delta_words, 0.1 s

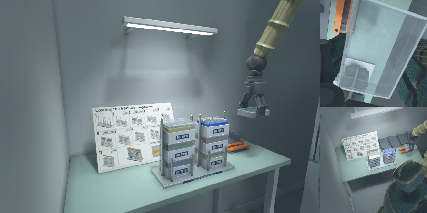R 445 183 828, 1 100 1, 41 1 -91, 81. Base. Camera 423, 0 18 98, 100 0 0

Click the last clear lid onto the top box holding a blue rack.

R left 45 up 28 near 16 tipaway 0 close 12 B500500500
